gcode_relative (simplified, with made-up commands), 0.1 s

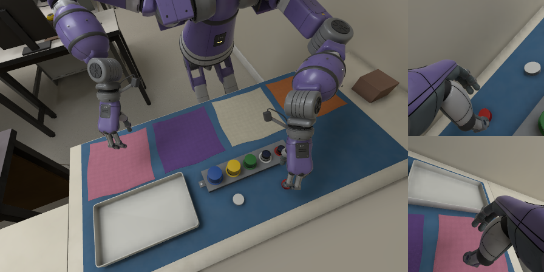R 328 -485 138, 0 1 -100, 84 -54 0, 50, tips 15 14 125, 24 79 126, 6 79 126, -10 40 66. L 643 -49 96, 0 0 -100, -94 34 0, 53, tips 15 -13 124, 24 -81 125, 7 -81 125, -10 -40 66. Base. Camera 773 -317 674, -52 13 -84, 37 93 -9

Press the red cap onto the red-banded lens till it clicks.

T1 G91 G1 X0.0 Y0.0 Z0.0 A0.0 B0.0 C0.0 S50.3
T2 G91 G1 X5.2 Y6.2 Z-14.1 A0.0 B0.0 C0.0 S53.8
